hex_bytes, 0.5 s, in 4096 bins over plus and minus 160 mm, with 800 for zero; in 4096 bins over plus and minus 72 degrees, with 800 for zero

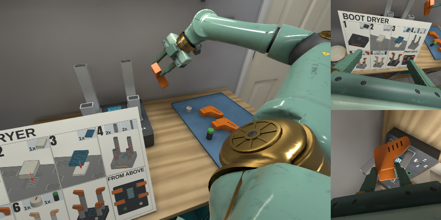R -22 216 576, -67 71 21, 51 65 -57, 43. L -273 195 36, -2 57 82, 100 -3 5, 110. Base. Head -58 36. Camera 490, 0 59 81, 100 0 0

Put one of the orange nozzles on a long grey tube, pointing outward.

18C5B77A0A02678768B31800800800800800800000800800800800800
